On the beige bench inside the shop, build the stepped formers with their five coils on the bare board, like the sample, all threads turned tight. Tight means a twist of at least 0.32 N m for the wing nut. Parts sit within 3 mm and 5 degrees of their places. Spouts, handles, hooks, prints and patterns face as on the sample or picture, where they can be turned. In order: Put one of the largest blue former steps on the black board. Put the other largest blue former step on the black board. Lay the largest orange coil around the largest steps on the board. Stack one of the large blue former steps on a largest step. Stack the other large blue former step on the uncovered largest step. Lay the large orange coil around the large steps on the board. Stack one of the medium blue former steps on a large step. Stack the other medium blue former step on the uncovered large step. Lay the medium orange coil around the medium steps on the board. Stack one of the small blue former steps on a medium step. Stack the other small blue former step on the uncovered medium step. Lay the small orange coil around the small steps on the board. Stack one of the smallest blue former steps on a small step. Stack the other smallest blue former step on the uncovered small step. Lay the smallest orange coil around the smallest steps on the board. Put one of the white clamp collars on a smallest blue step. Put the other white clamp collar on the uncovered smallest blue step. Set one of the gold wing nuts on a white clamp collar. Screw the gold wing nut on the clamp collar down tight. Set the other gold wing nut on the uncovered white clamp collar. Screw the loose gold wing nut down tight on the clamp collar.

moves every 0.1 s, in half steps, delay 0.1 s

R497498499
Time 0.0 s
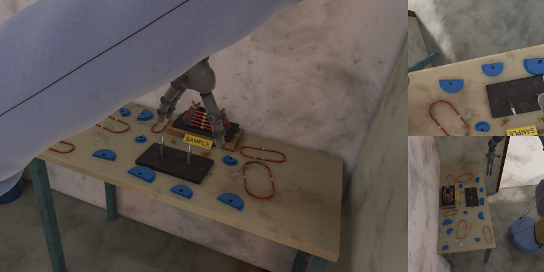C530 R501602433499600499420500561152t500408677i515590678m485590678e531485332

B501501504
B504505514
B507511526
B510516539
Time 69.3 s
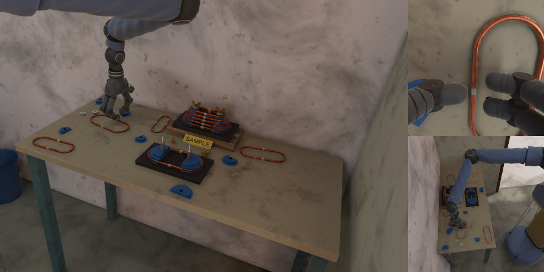C530 R422669564500600500448500414017t500480659i515519660m485519660e484535489

R488522495
R484510479
R483502473
R483500473
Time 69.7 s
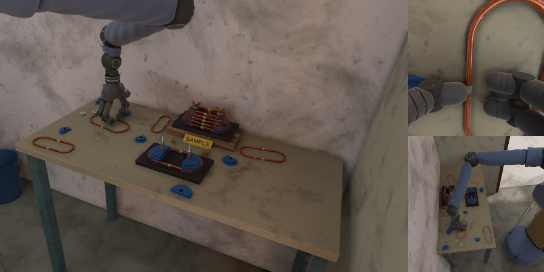C530 R419674563500600500448500415017t500480659i515519660m485519660e481538490

R488502481
R496502497
R503502505
R502504504
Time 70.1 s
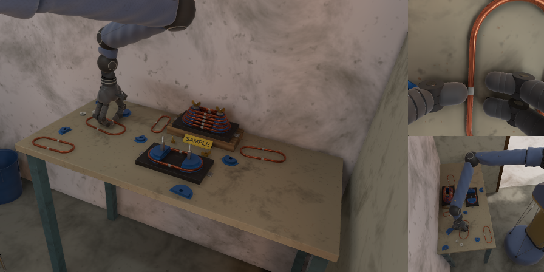C530 R417675560500600500448500415017t500480659i515519660m485519660e482539490

R500504500
R500504500
Rt500499500
Ri500501501m500500501
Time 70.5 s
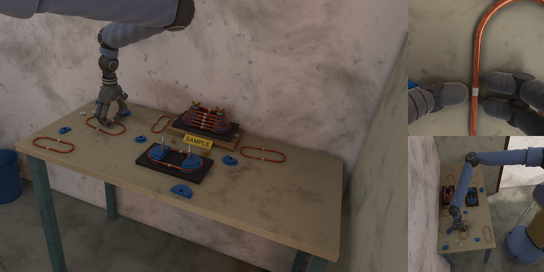C530 R417675561500600500448500415016t500480658i515519660m485519660e482540490

R499504498
Rt500504501i500496501m500496501
hold
Rt500504500i500496500m500495500
Rt500504500i500495500m500495500
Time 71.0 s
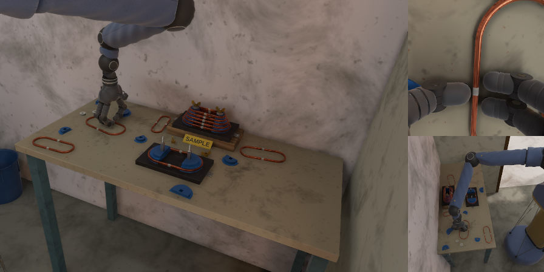C530 R417675561500600500448500414010t500483658i515516660m485516660e482540490

Rm500495500
Rt500503501i500496501m500496501
Rt500503501i500496501m500499501
Rt500498500i500496500m500501500
Rt500502498i500498499m500498499
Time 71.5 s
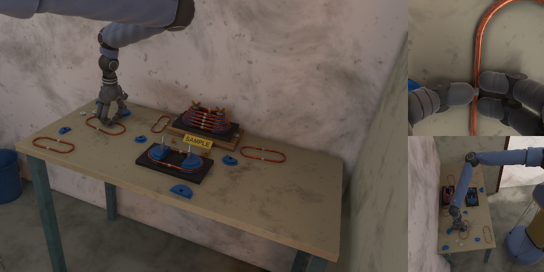C530 R417675561500600500448500415003t500486658i515512660m485512660e482539490

Rt500508494i500494496m500492496
Rt500515491i500490494m500488494
Rt500515491i500489494m500487494
R499494498507498496500t500515491i500488494
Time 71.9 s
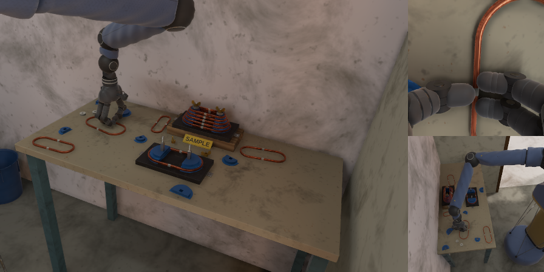C530 R417676561500600500448500415000t500488657i515510658m485510658e482540490

R498482496519500488500m500487494
R495470491531500481500t500515490i500487493
R492460489540500477500m500486492e517484489
R493452488540500477500e509482495
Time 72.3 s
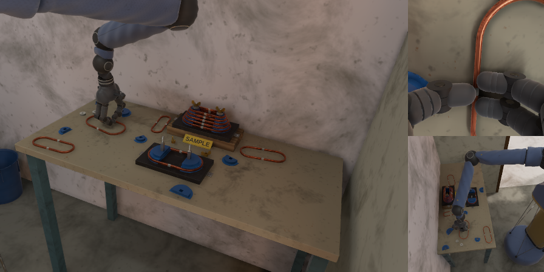C530 R417674561506599509449511415000t500488657i515510659m485510659e485538488

R494444489531500481500e506478499
R512436480517500489500
R541426462506498494500
R570428445500496500500
